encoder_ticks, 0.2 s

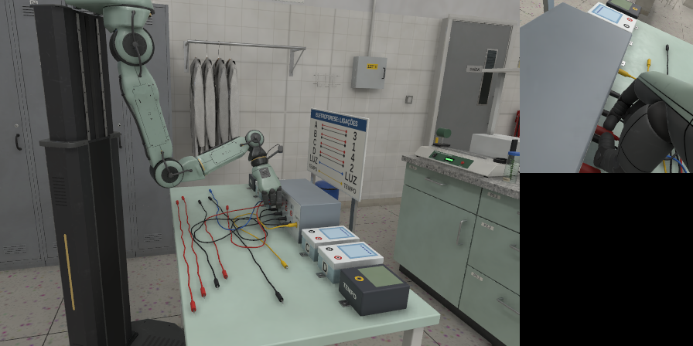R joints -39 7 104 -30 -104 100, 510 219 75, 16 26 -95, 42 -89 -17, 0, tips 22 44 128, 25 66 131, 8 54 75, -13 52 67. Torso joints 705. Base. Camera 680 -1023 528, -18 95 -25, 98 20 3
1606,2130,3234,1701,866,3190,0,22,44,128,25,66,131,8,54,75,-13,52,67,705,0,0,2048

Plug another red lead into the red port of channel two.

1608,2142,3221,1703,870,3188,0,25,59,121,29,51,121,8,54,75,-13,52,68,705,0,0,2048
